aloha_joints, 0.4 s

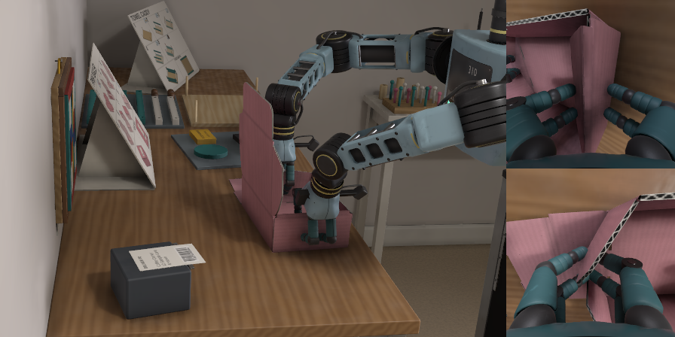R joints 84 39 -98 97 -96 79 145, 476 -144 20, -1 0 -100, -7 100 0, 0, tips 20 -11 129, 19 3 126, -19 3 127, -19 -7 128. L joints 105 47 -127 107 -68 38 141, 458 105 35, 6 -47 -88, -11 87 -47, 36, tips 19 27 114, 19 -25 112, -19 -25 112, -19 26 113. Torso joints 667. Base. Camera 814 1454 661, -16 -93 -34, -99 15 6
[1.827, 0.812, -2.214, 1.874, -1.189, 0.662, 2.465, 0.32, 0.019, 0.027, 0.114, 0.019, -0.025, 0.112, -0.019, -0.025, 0.112, -0.019, 0.026, 0.113, 1.458, 0.675, -1.712, 1.692, -1.683, 1.376, 2.537, 0.00, 0.020, -0.011, 0.129, 0.019, 0.003, 0.126, -0.019, 0.003, 0.127, -0.019, -0.007, 0.128, 0.667, 0.000, 0.000, 0.000]

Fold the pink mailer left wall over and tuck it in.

[1.833, 0.798, -2.227, 1.874, -1.206, 0.663, 2.487, 0.17, 0.019, 0.018, 0.109, 0.019, -0.012, 0.105, -0.019, -0.012, 0.104, -0.019, 0.012, 0.105, 1.452, 0.675, -1.717, 1.696, -1.692, 1.365, 2.537, 0.00, 0.019, 0.010, 0.118, 0.019, -0.021, 0.109, -0.019, -0.022, 0.109, -0.019, 0.021, 0.109, 0.666, 0.000, 0.000, 0.000]
